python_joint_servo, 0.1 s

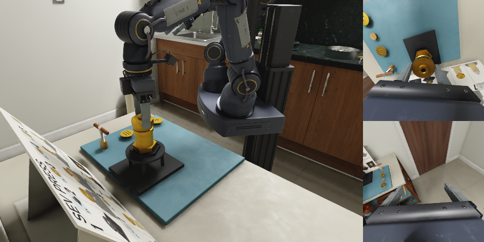R joints 23 -47 -3 132 27 52 125, 287 -262 1081, 78 27 -57, 26 -96 -10, 110. L joints -6 22 -43 78 -1 73 -17, 439 462 963, 0 0 -100, -28 96 0, 57. Torso joints 425. Base. Camera 413 1025 1248, -12 -87 -47, -99 14 0
right.servo_j([0.395, -0.823, -0.045, 2.297, 0.464, 0.903, 2.180])
right.gripper.move(0.110)
left.servo_j([-0.101, 0.391, -0.758, 1.365, -0.023, 1.283, -0.303])
left.gripper.move(0.057)
torso.move(0.425)
base.move(0.000, 0.000, 0.000)

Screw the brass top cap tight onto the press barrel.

right.servo_j([0.395, -0.823, -0.044, 2.297, 0.464, 0.902, 2.181])
left.servo_j([-0.024, 0.372, -0.645, 1.361, -0.075, 1.286, -0.774])
left.gripper.move(0.045)
